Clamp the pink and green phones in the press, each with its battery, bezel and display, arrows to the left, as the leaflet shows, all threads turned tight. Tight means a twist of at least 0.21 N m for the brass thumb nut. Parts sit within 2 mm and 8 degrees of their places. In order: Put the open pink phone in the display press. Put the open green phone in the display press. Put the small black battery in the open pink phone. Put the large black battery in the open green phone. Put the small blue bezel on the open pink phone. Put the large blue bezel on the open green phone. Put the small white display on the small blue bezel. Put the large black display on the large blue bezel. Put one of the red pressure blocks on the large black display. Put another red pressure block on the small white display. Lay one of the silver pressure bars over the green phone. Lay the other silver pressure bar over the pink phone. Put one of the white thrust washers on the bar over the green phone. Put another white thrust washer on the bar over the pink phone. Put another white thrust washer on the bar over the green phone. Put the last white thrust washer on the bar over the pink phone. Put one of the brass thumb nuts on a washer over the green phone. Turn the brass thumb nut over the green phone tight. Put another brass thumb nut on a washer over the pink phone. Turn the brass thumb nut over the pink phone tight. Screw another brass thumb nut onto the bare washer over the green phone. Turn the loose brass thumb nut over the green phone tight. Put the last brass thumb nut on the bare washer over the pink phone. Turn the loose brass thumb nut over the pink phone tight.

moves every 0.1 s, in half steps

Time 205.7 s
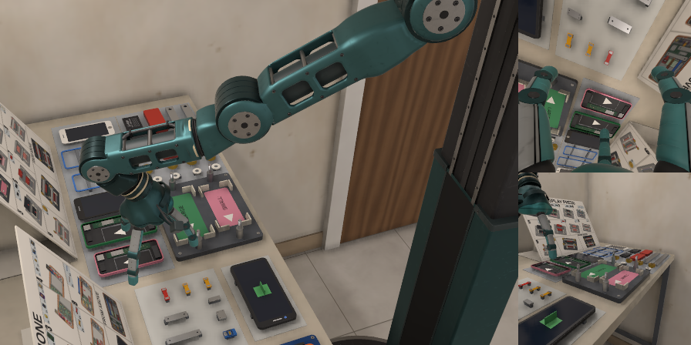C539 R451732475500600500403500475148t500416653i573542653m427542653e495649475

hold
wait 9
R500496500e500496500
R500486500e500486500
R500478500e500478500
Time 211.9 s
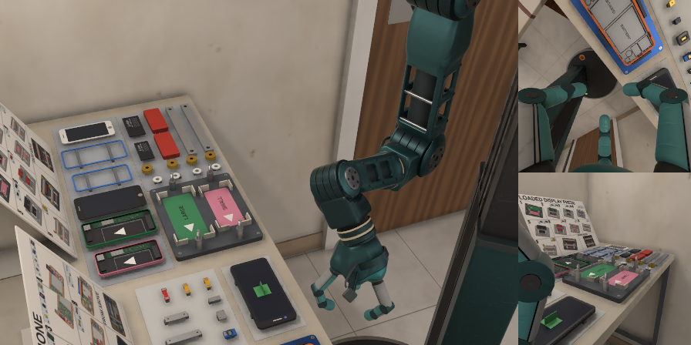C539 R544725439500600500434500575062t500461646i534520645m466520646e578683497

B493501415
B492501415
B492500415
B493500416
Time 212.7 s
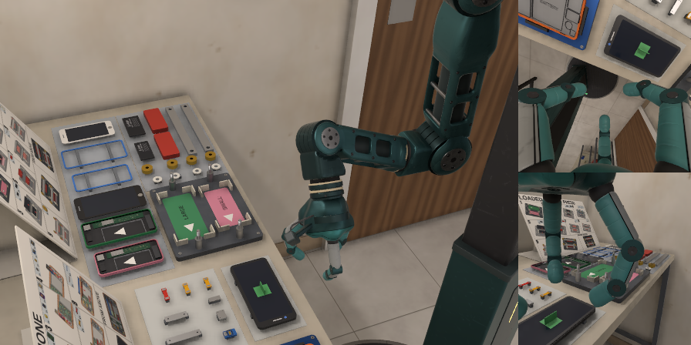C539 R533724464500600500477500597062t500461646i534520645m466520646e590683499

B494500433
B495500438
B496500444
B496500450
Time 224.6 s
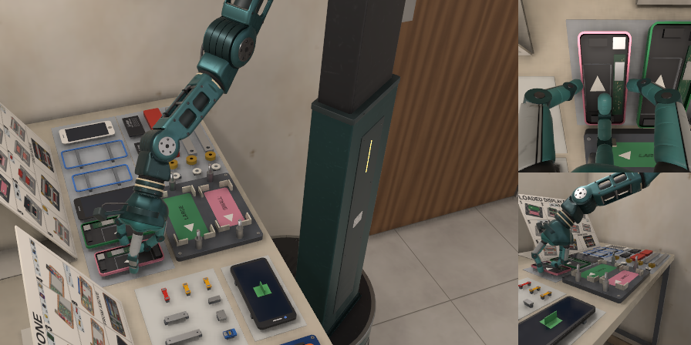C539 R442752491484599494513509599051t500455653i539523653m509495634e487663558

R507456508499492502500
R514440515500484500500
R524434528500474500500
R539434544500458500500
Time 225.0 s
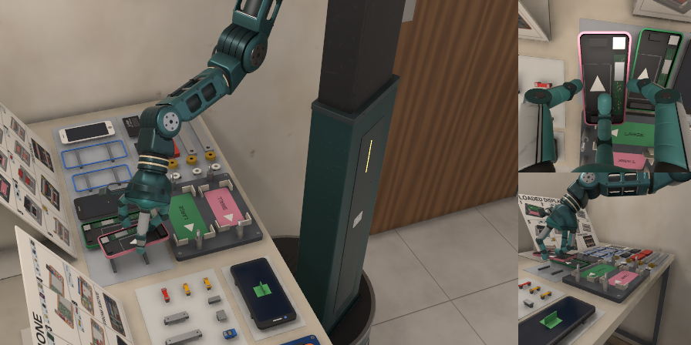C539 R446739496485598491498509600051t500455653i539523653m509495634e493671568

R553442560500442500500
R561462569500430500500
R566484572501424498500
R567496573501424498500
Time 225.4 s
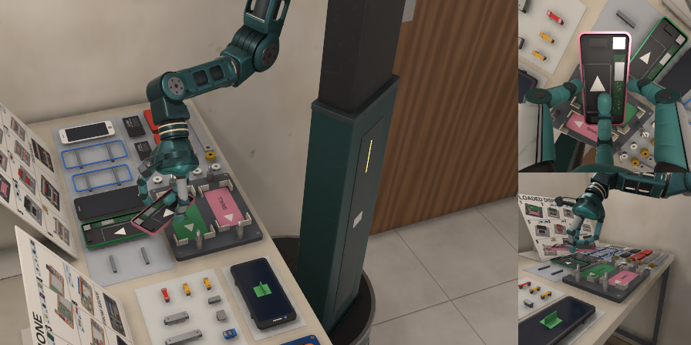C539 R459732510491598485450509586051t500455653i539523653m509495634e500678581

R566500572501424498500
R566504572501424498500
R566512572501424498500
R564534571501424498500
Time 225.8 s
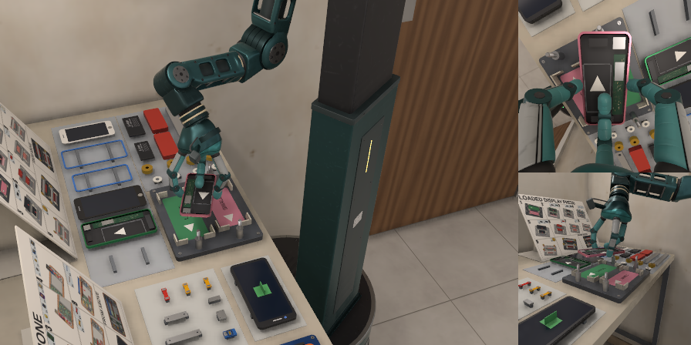C539 R473734526499598482412508547051t500455653i539523653m509495634e505681589

R561554566501430498500
R547556550502446497500
R532544531502466497500
R515524514501484498500
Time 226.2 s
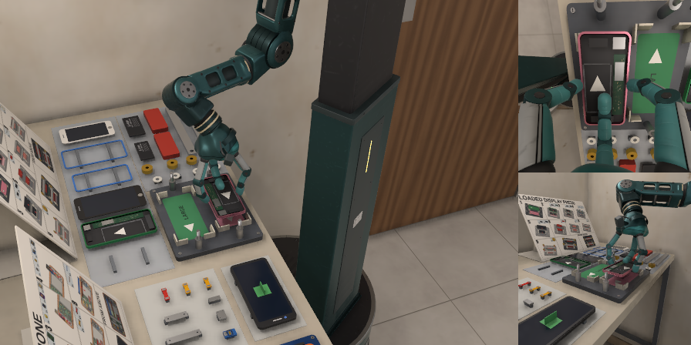C539 R482745536506598484401509514051t500455653i539523653m509495634e509682592

R505510504
hold
hold
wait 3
R500504500
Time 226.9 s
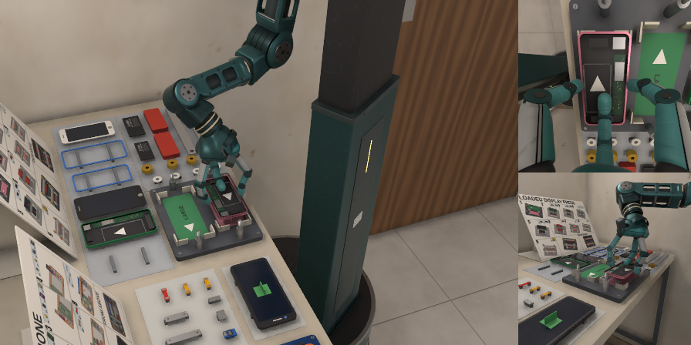C539 R482745536507599484401509514051t500455653i539523653m509495634e509682592

R500510500
R500520500
R500524500
R501520498
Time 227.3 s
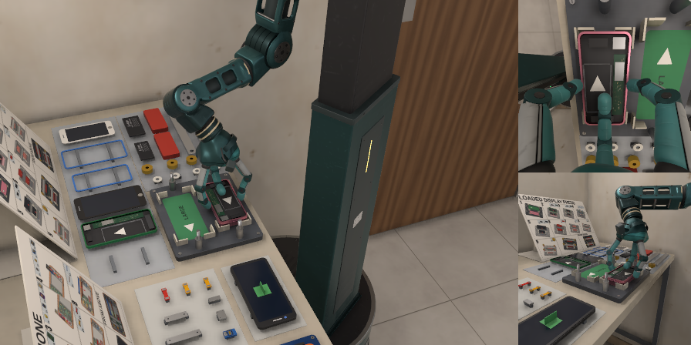C539 R482749536507599484401509514051t500455653i539523653m509495634e508682592

R500514497
R500508500
Rt500501500i499500500
R500502503500500500500t500503499i499499499
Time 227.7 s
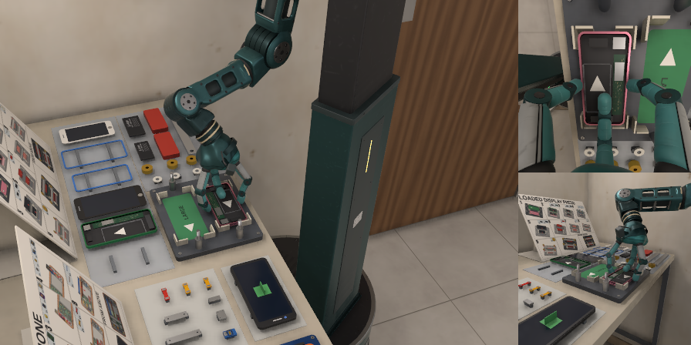C539 R482751535506598484401509514051t500454653i539523653m509495634e508681591

Rt500504499
R500502500t500493499i505503499
Rt500485499i508505500
Rt500480499i511507501
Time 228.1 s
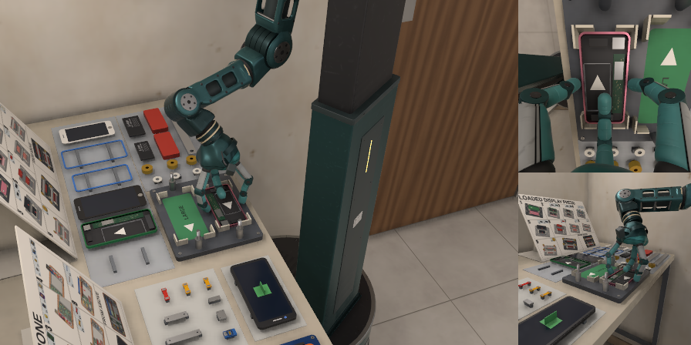C539 R482751536506598484401509514059t500447652i544525652m509495634e508682592

Rt500493500i510506501
Rt500504501
Rt500509501i498499501
Rt500507501i494496500
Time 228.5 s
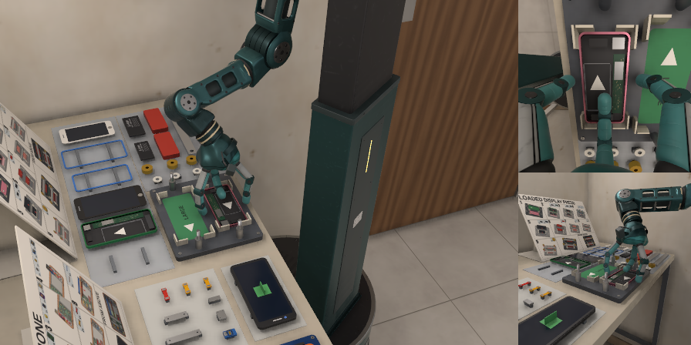C539 R482751535506598484401509514069t500443653i552530653m509495634e508682592

Rt500504500i492496500
Ri490494499
Ri490494499
Ri490494498
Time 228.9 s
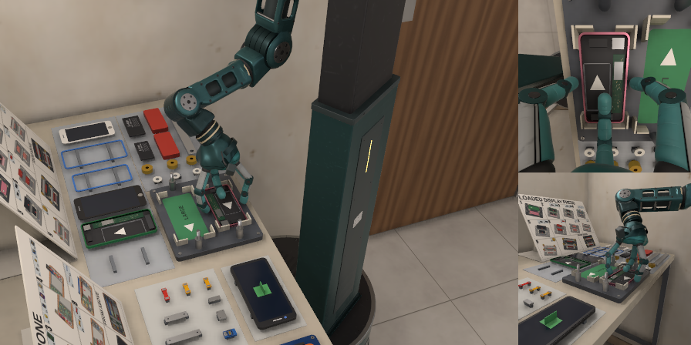C539 R482751535506598484401509514059t500447653i543525652m509495634e508682592

hold
Ri499500500
R500498500i505503501
R497484500500504500500i510506501
R491470496501510498500i511506501
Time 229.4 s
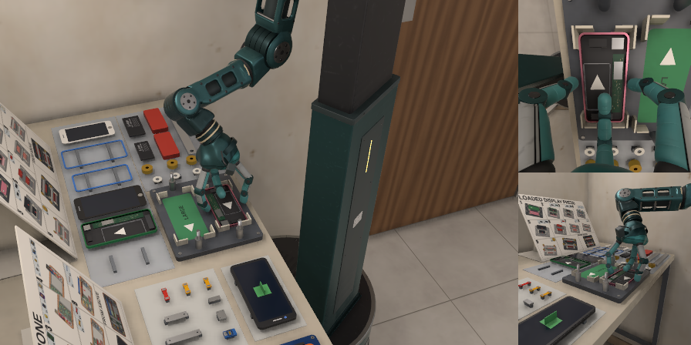C539 R482750536506598484401509515059t500447653i543525652m509495634e508682592

R471476486502526497500i504502500
R450490477501544496500t500501500i498499500
R434498471504560495500
R425498466505568494500
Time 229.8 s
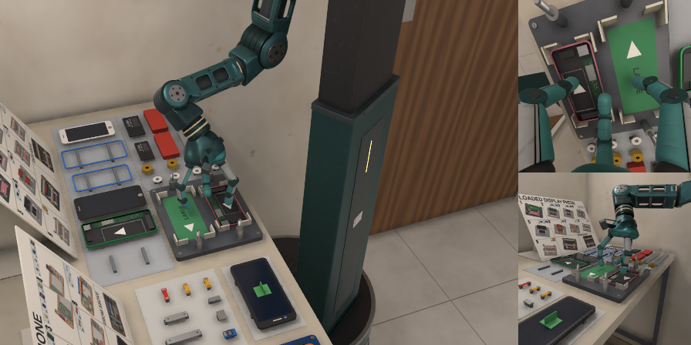C539 R473747531504599484411511543061t500448653i546527653m509495634e504681590

R424498465505570494500
R422500467506570495500
R425500466508570496500
R424498465508570499500
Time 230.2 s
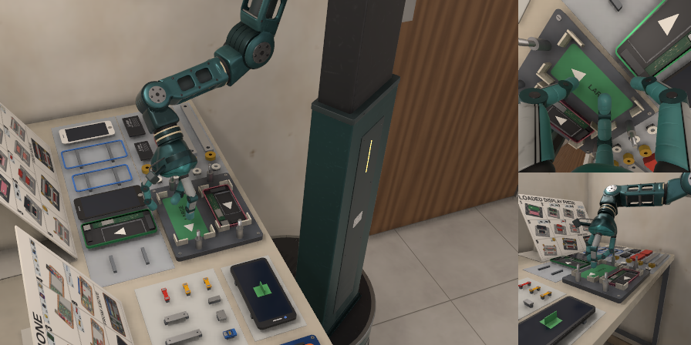C539 R456747524502599488445511583060t500448653i546526653m509495634e496678585

R424498465510570500500
R424500465511570498500
R428500466511566498500
R436500469510558500500
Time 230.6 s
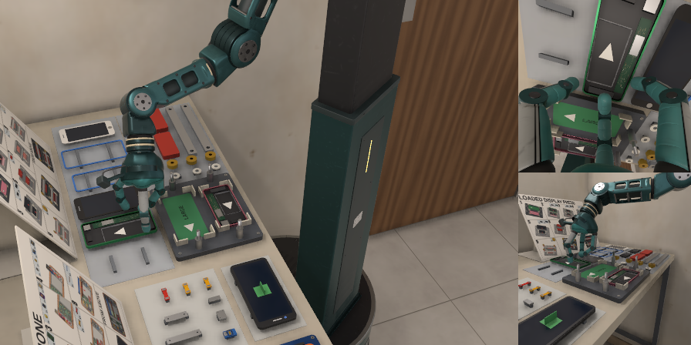C539 R440747517500600496493504600060t500448653i546526653m509495634e488673577

R454498478507542500500
R475498486504524501500
R491500496
hold
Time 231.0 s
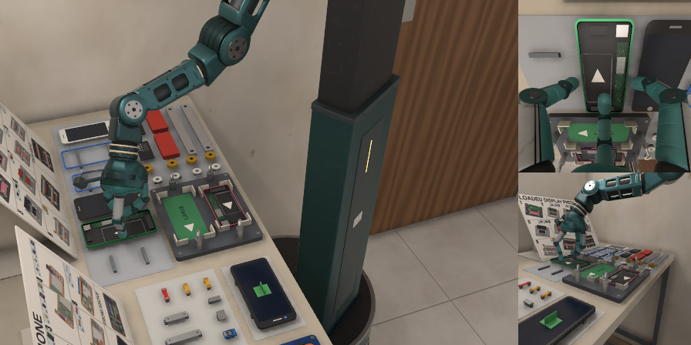C539 R433746513501600500514500599060t500448653i546526653m509495634e483669572

hold
hold
Rt500496500i503502500
hold
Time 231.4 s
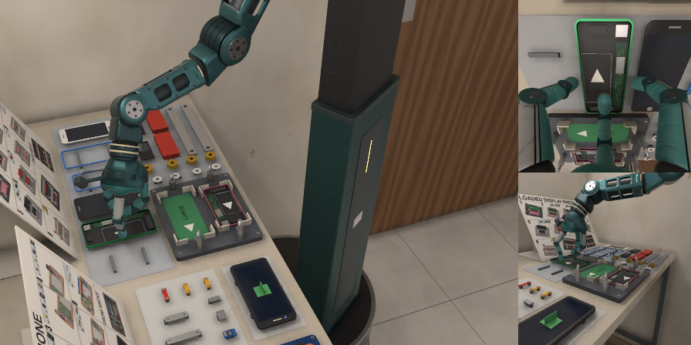C539 R433746514500600500514500599063t500446653i547527653m509495634e484669572

Rt500497500i502501500
hold
hold
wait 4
R500508500
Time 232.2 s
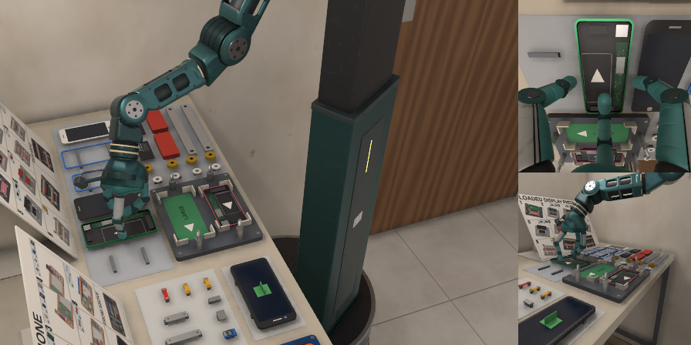C539 R433747514500600500514500599065t500444653i548528653m509495634e484669572

R500516500
R501522498
R501524498
R500520500
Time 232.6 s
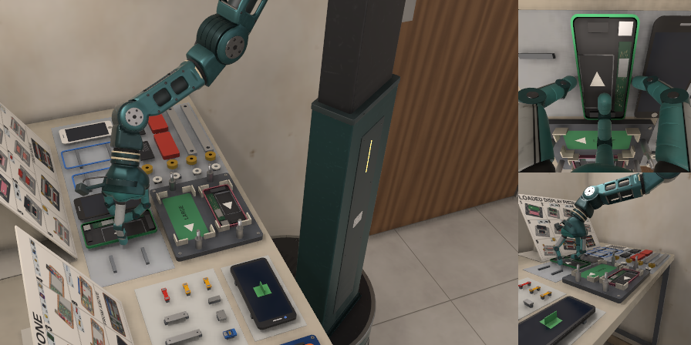C539 R433751513500600500514500599065t500444653i548528653m509495634e482667570

R500510500
hold
R500500500
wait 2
Rt500506500i495497500
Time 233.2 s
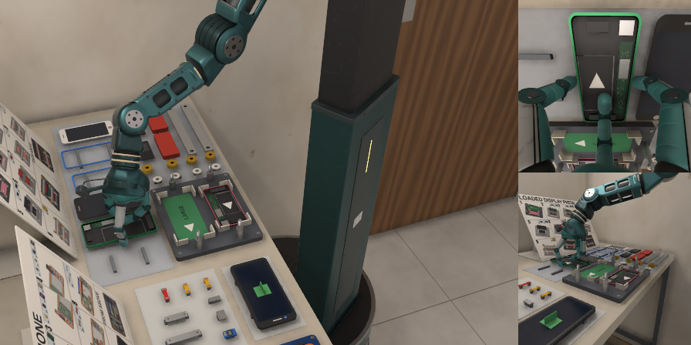C539 R433752513500600500514500599064t500444653i548528653m509495634e481667570

hold
Ri496498500
Rt500504500i496498500
Rt500507499i494496499
Rt500509498i492495498
Rt500510498i490494498
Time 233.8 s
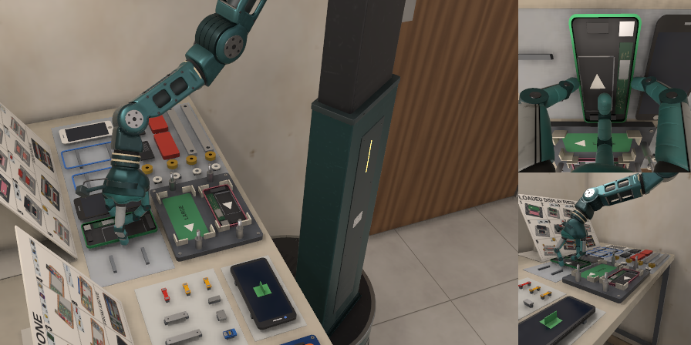C539 R433752513500600500514500599059t500450652i546526652m509495634e481667570

Ri489493498
Ri486492499
hold
hold
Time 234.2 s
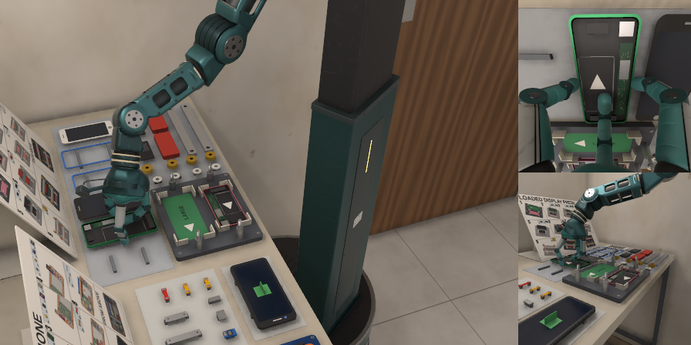C539 R433752513500600500514500599059t500450652i545526652m509495634e481667570

R500484500
R503468502500496500500
R512450507500480500500
R525442514500462500500
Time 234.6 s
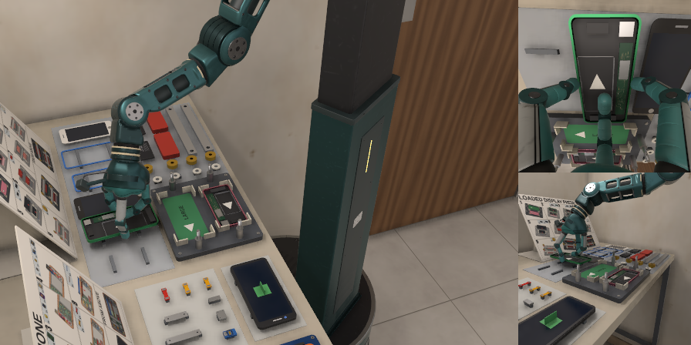C539 R434746514500600500508500600058t500450652i545526652m509495634e484669573

R534456518500444500500
R542480521500432500500
R542496521501428498500
R542500521501428498500
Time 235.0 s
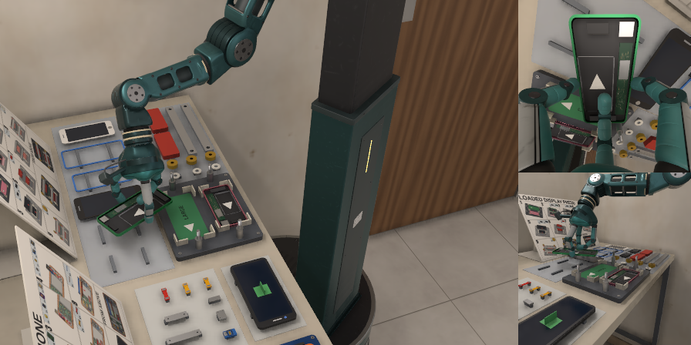C539 R442740518499600500463500593058t500450652i545526652m509495634e487672576

R542500521501428498500
R543500522501428498500
R543500522501428498500
R544502521500428497500
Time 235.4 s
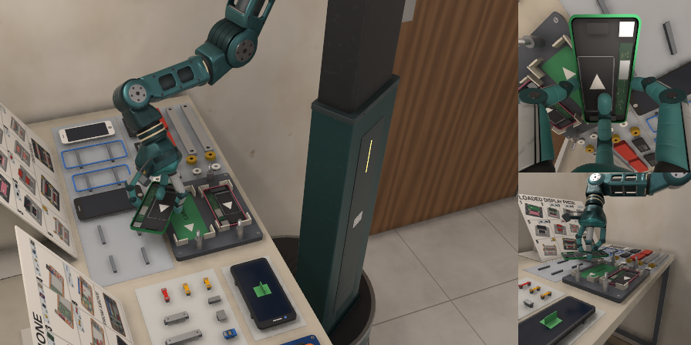C539 R451740523499600500420500561058t500450652i545526652m509495634e488672576

R543514520501430498500
R538524519501436498500
R528520516501454498500
R516508509500472500500
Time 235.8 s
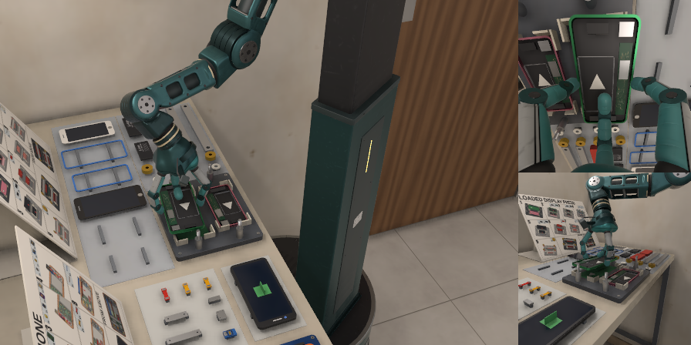C539 R459744527500600500402500520058t500450652i545526652m509495634e489672574

R508502503500488500500
hold
R500498500
hold
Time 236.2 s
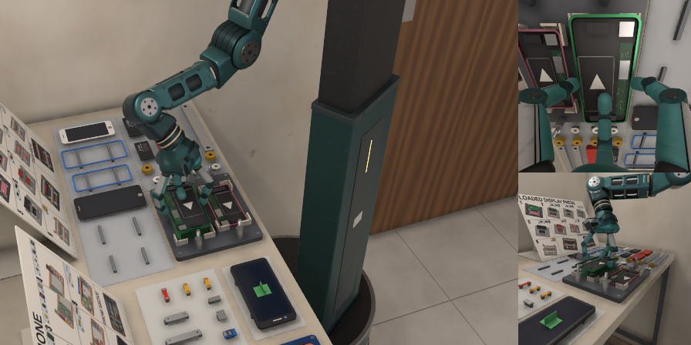C539 R460744527500600500401500514058t500450652i545526652m509495634e490673574

hold
hold
hold
R500504500
R500512500
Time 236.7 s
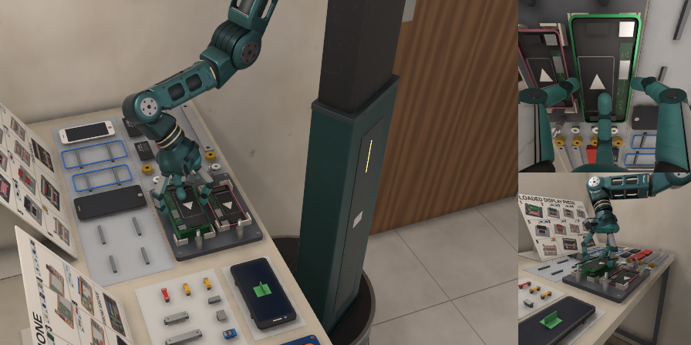C539 R460744527500600500401500514058t500450652i545526652m509495634e490672574

R502520501
R502524501
R502522501
R500514500
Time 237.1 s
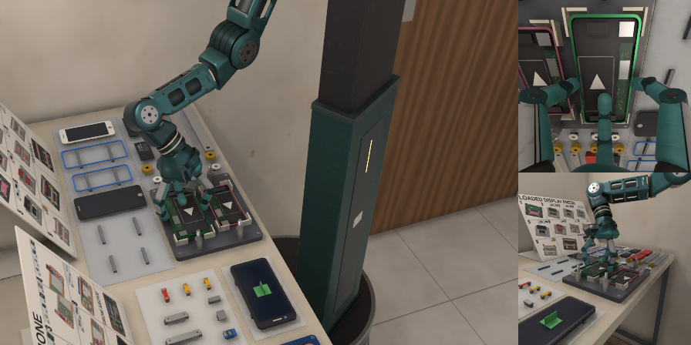C539 R460749527500600500401500514058t500450652i545526652m509495634e489672573

R500506500
hold
Rt500500501i498499500
Rt500501502i496498500
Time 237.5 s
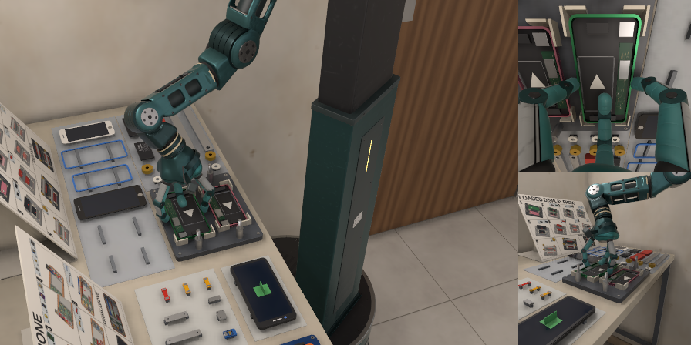C539 R460750527500600500401500514059t500449652i545526652m509495634e488672573

Rt500493501i504502500
Rt500491500i508505500
Rt500489498i512507500
Rt500498499i513507499
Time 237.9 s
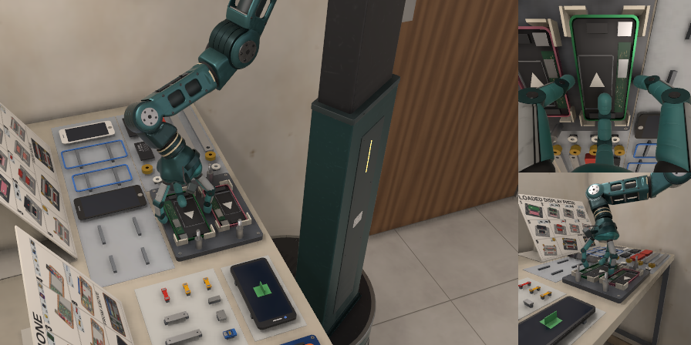C539 R460750527500600500401500514070t500440653i552530653m509495634e488672573

Rt500503499i504502500
Rt500508499i496498500
Rt500504500i493496500
Rt500500501i494497500
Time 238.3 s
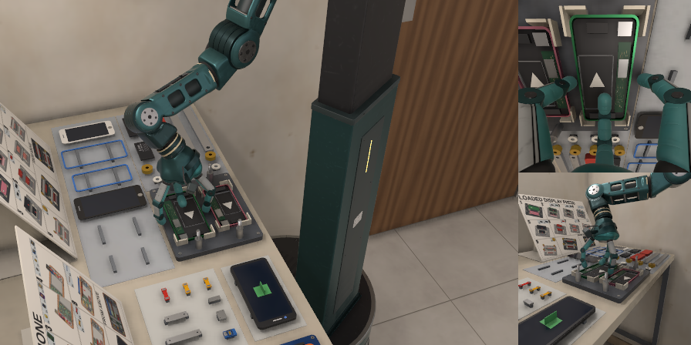C539 R460750527500600500401500514068t500445652i553531652m509495634e488672573

hold
Rt500498500
Rt500499500
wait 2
R500482500
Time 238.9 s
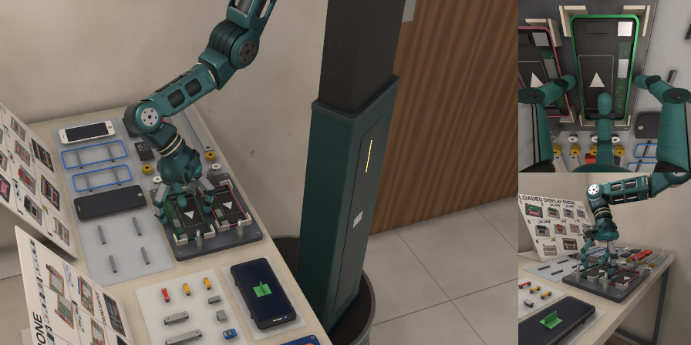C539 R460750527500600500401500514068t500442653i551529652m509495634e488672573

R500464500
R502452501500504500500
R502452501500514500500
R500468500500534500500
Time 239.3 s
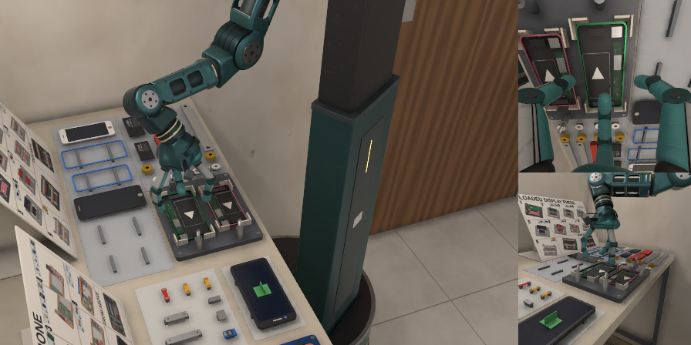C539 R460740527500600499402500522068t500442653i551529652m509495634e491673576

R500488500501554498500
R500500500501568498500
R499502502500574500500
R496500509499576502500
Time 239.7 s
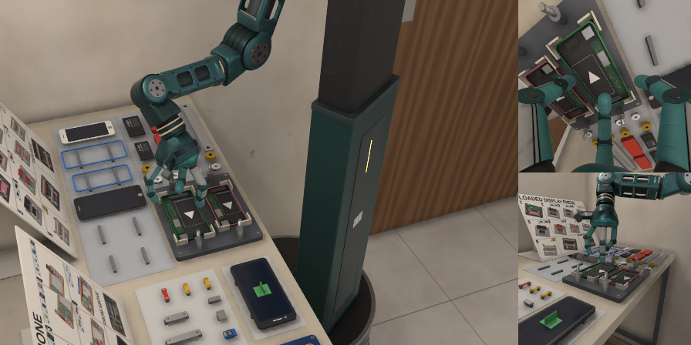C539 R460739527500600500425500567068t500442653i551529652m509495634e496677581

R488500523499576502500
R468500553500576500500
R449500582500574500500
R435500599500574500500
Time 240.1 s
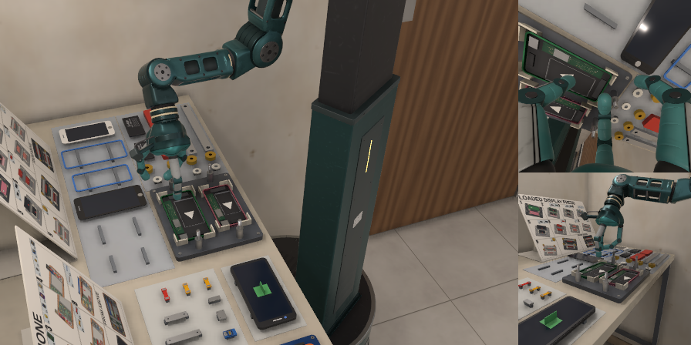C539 R452739540501600500473500596068t500442653i551529652m509495634e502680591

R429502607500572500500
R429502611502560501500
R429504611502544501500
R431520605502524501500
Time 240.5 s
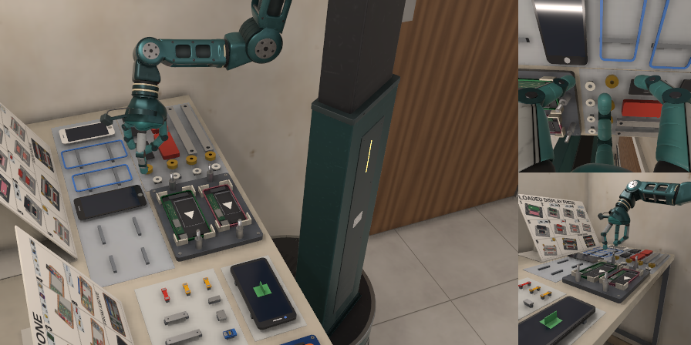C539 R437740564501600499513501599068t500442653i551529652m509495634e503681598

R435536596
R453536570503500502500
R474526541
R490514517
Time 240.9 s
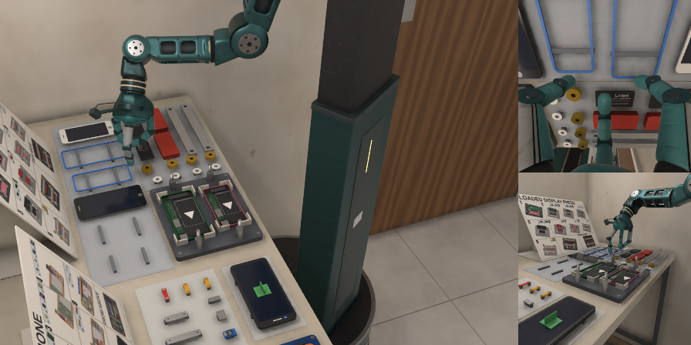C539 R428747577500600500514500599068t500442653i551529652m509495634e496680600

hold
hold
R501500498500500500500
Rt500508500i491495500m494503507
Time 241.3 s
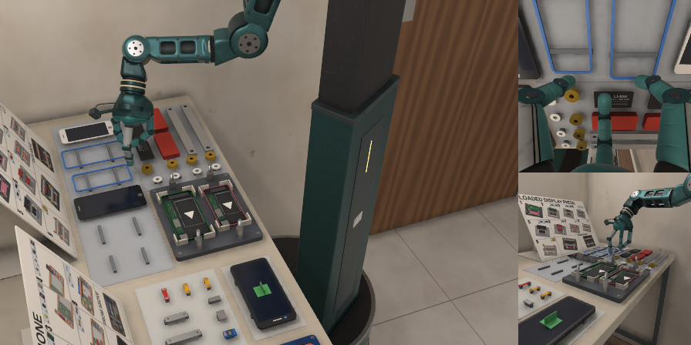C539 R428747577500600500514500599067t500443653i550529652m509495634e496680600

Rt500519501i488493501m488507511
Rt500515502i491495502m488507510
Rt500514502i492495502m488507508
Rt500515500i491495501m488507506
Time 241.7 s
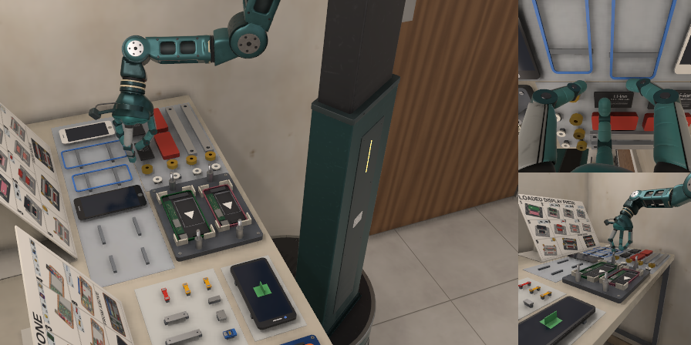C539 R428747577500600500514500599042t500462655i538522654m495503646e496680600

Rt500516499i490494500m489507505
Rt500517498i489494500m489506504
Ri489494499m489506503
Ri489494499m489506502
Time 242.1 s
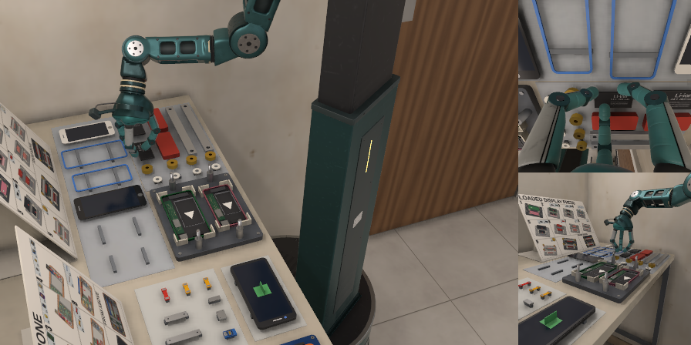C539 R428747577500600500514500599029t500481653i526515654m482510651e496680600

Ri489494499m489506502
Ri491495499m489506502
Rm489506501
Rm489506500
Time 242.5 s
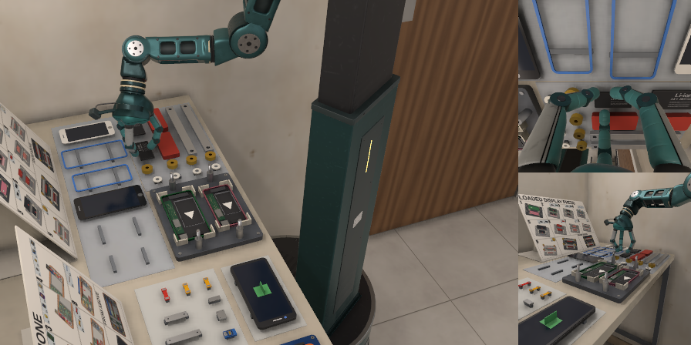C539 R428747577500600500514500599031t500482653i516509653m469518653e496680600

Rm491505500
Rm491505500
hold
hold
